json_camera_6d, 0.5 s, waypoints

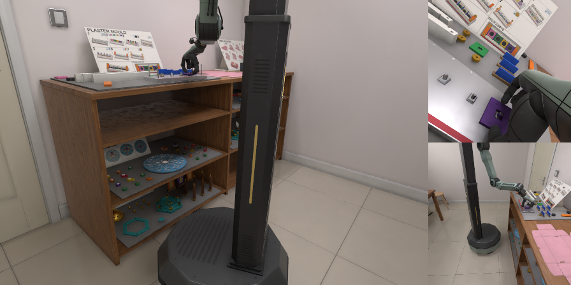R -140 -405 1446, -2 94 34, -69 -26 67, 32, tips 22 22 132, 22 91 133, 8 55 76, -14 51 67. Base. Camera 1045, 2 -94 -35
{"arm": {"position": [-0.140, -0.405, 1.446], "rotation": [-0.721, 0.225, -0.655, -0.693, -0.260, 0.673], "gripper": 0.032, "thumb": [0.022, 0.022, 0.132], "index": [0.022, 0.091, 0.133], "middle": [0.008, 0.055, 0.076], "ring": [-0.014, 0.051, 0.067]}, "base": [0.000, 0.000, 0.000]}

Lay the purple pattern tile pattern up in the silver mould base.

{"arm": {"position": [-0.141, -0.402, 1.447], "rotation": [-0.721, 0.225, -0.656, -0.693, -0.260, 0.673], "gripper": 0.016, "thumb": [0.022, 0.028, 0.131], "index": [0.023, 0.085, 0.132], "middle": [0.008, 0.055, 0.076], "ring": [-0.014, 0.052, 0.068]}, "base": [0.000, 0.000, 0.000]}
